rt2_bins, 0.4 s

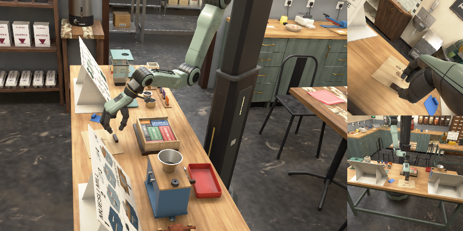R 96 608 68, 0 -1 -100, 42 91 -1, 29, tips 20 33 148, 30 81 149, 8 81 150, -13 49 79. Base. Camera -859 1421 883, 53 -68 -50, -74 -66 11

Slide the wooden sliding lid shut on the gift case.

0 128 128 112 128 128 128 194 128 121 129 128 130 128 128 130 128 128 128 129 128 128 128
